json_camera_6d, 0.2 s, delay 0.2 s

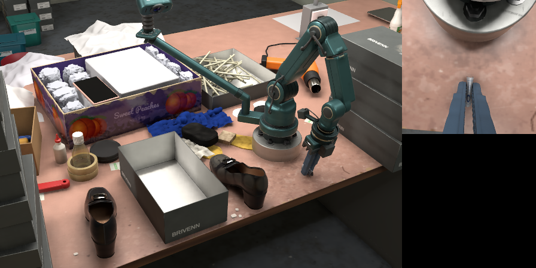R 301 102 1373, -12 69 71, 87 -26 41, 8. Camera 850, 1 -84 -55
{"arm": {"position": [0.301, 0.102, 1.373], "rotation": [-0.468, -0.670, 0.575, 0.875, -0.261, 0.408], "gripper": 0.008}}

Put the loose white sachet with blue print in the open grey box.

{"arm": {"position": [0.293, 0.072, 1.337], "rotation": [-0.427, -0.666, 0.611, 0.899, -0.241, 0.365], "gripper": 0.013}}
